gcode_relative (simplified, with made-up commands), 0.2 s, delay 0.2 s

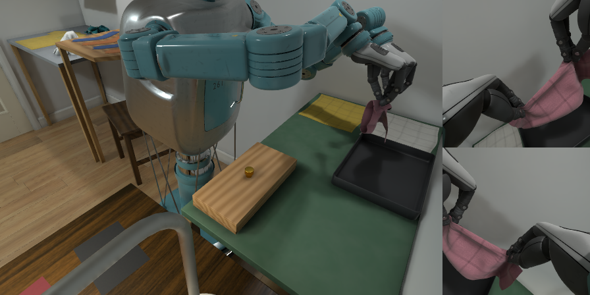R 576 55 262, 27 -3 -96, 96 -10 27, 0, tips 15 41 125, 25 48 125, 3 48 126. L 595 206 223, 14 -27 -95, -97 15 -19, 0, tips 14 -37 125, 21 -49 125, 5 -49 125. Base. Camera 554 -647 552, -43 67 -60, 84 54 -1

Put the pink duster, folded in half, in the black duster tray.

T1 G91 G1 X2.3 Y-1.4 Z-4.0 A0.1 B1.9 C0.0 S0.0
T2 G91 G1 X2.4 Y-0.7 Z7.6 A4.2 B-0.5 C-0.1 S0.0
